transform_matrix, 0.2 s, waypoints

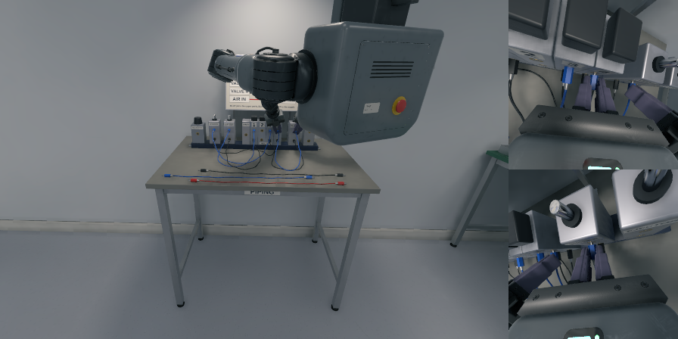R 559 -182 126, 56 5 -83, -38 -87 -31, 13. L 600 -89 126, 34 -45 -83, -38 -87 31, 13. Base. Camera -524 539 504, 82 -36 -44, -39 -92 2
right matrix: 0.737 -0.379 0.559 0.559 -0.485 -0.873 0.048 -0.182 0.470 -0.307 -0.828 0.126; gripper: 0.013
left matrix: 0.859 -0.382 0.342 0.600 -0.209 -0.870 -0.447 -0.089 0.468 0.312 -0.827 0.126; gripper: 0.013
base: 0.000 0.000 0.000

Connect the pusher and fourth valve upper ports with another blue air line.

right matrix: 0.734 -0.378 0.564 0.571 -0.486 -0.873 0.046 -0.186 0.475 -0.308 -0.824 0.128; gripper: 0.000
left matrix: 0.857 -0.380 0.349 0.613 -0.204 -0.871 -0.446 -0.095 0.474 0.311 -0.824 0.129; gripper: 0.000
